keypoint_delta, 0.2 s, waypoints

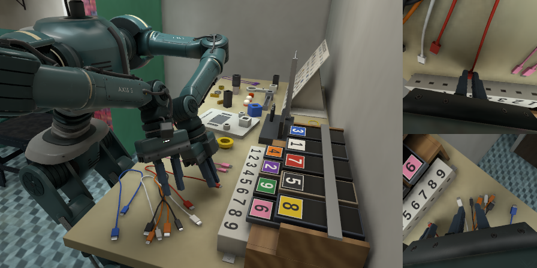R -59 403 537, 23 91 -35, -83 0 -56, 24. L 35 465 649, 38 90 -21, 48 0 87, 11. Base. Camera 503, 0 45 89, 100 -1 0

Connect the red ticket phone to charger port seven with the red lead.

R515527539500500500499500501 L519499546488501478494501501 B500500500
